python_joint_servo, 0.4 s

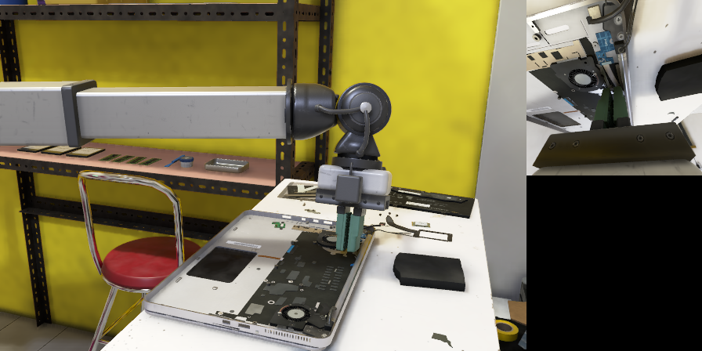R joints -65 91 256 277 -15 -95 -75, 438 938 29, 21 -18 -96, 66 75 0, 4. Camera 1028 590 324, -90 33 -28, 35 94 1
arm.servo_j([-1.127, 1.597, 0.256, 0.277, -0.264, -1.665, -1.305])
arm.gripper.move(0.004)

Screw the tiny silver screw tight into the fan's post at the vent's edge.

arm.servo_j([-1.124, 1.597, 0.260, 0.280, -0.240, -1.725, -1.090])
